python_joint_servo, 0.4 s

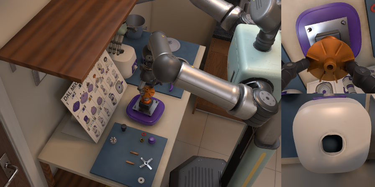R joints 110 30 -135 58 -69 32 39, 665 -379 183, 1 0 -100, 20 98 0, 126, tips 0 -98 129, 23 97 132, 0 96 132, -23 97 132. L joints 109 0 -110 93 -68 18 59, 477 -63 176, 0 -1 -100, 57 82 -1, 53, tips 0 36 145, 23 -78 145, 0 -35 146, -23 -78 145. Torso joints 812. Base. Camera 427 989 1291, 5 -67 -74, -99 -13 5
right.servo_j([1.919, 0.524, -2.348, 1.017, -1.199, 0.556, 0.680])
right.gripper.move(0.126)
right.move_thumb(0.000, -0.098, 0.129)
right.move_index(0.023, 0.097, 0.132)
right.move_middle(0.000, 0.096, 0.132)
right.move_ring(-0.023, 0.097, 0.132)
left.servo_j([1.910, -0.001, -1.926, 1.628, -1.189, 0.317, 1.028])
left.gripper.move(0.053)
left.move_thumb(0.000, 0.036, 0.145)
left.move_index(0.023, -0.078, 0.145)
left.move_middle(0.000, -0.035, 0.146)
left.move_ring(-0.023, -0.078, 0.145)
torso.move(0.812)
base.move(0.000, 0.000, 0.000)

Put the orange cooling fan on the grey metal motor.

right.servo_j([1.918, 0.522, -2.349, 1.012, -1.199, 0.559, 0.678])
right.move_index(0.023, 0.096, 0.132)
right.move_middle(0.000, 0.097, 0.132)
right.move_ring(-0.023, 0.097, 0.133)
left.servo_j([1.898, -0.002, -1.933, 1.626, -1.183, 0.307, 1.027])
left.gripper.move(0.038)
left.move_thumb(0.000, 0.028, 0.144)
left.move_index(0.023, -0.079, 0.145)
left.move_middle(0.000, -0.024, 0.144)
